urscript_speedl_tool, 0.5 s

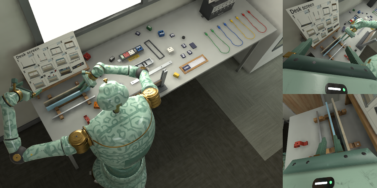R -293 1769 951, -65 65 -39, -51 0 86, 23. L -530 1470 788, 26 61 74, 94 0 -33, 110. Base. Camera 2642, 7 88 46, 100 -8 0

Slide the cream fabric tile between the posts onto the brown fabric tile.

speedl(in_tool([0.000, 0.000, 0.000, 0.00, 0.00, 0.00]), a=5) # right
rq_move(201) # right
speedl(in_tool([0.000, 0.000, 0.000, 0.00, 0.00, 0.00]), a=5) # left
rq_move(0) # left
set_base([0.074, -0.110, 0.403])
